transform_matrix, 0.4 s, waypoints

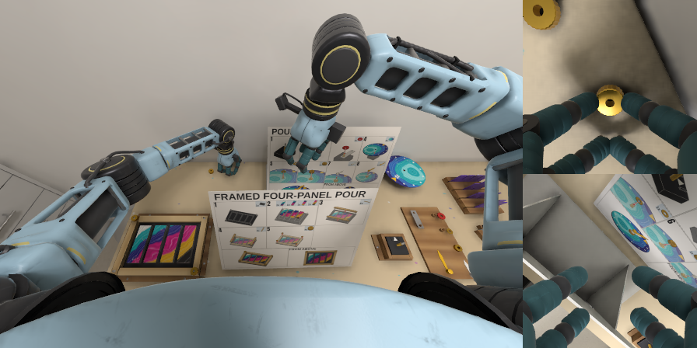R 378 -100 320, 0 0 -100, 75 -66 0, 32, tips 19 -24 131, 19 24 131, -19 24 131, -19 -24 131. L 546 131 18, -1 0 -100, 86 -50 -1, 15, tips 19 16 130, 19 -16 131, -19 -6 127, -19 6 128. Base. Head 0 57. Camera 124 0 648, 54 0 -84, 0 -100 0
right matrix: 0.661 0.750 -0.004 0.378 0.750 -0.661 -0.001 -0.100 -0.003 -0.002 -1.000 0.320; gripper: 0.032; thumb: 0.019 -0.024 0.131; index: 0.019 0.024 0.131; middle: -0.019 0.024 0.131; ring: -0.019 -0.024 0.131
left matrix: 0.503 0.864 -0.008 0.546 0.864 -0.504 -0.003 0.131 -0.007 -0.005 -1.000 0.018; gripper: 0.015; thumb: 0.019 0.016 0.130; index: 0.019 -0.016 0.131; middle: -0.019 -0.006 0.127; ring: -0.019 0.006 0.128
base: 0.000 0.000 0.000
head: 0.001 1.001

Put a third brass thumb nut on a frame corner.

right matrix: 0.661 0.750 -0.005 0.378 0.750 -0.661 -0.002 -0.100 -0.004 -0.002 -1.000 0.320; thumb: 0.018 -0.025 0.131; ring: -0.019 -0.025 0.131
left matrix: 0.201 0.980 -0.004 0.510 0.980 -0.201 -0.005 0.143 -0.005 -0.003 -1.000 0.059; gripper: 0.000; thumb: 0.019 0.006 0.127; index: 0.019 0.001 0.124; middle: -0.019 0.001 0.125; ring: -0.019 0.000 0.125
head: 0.004 1.000
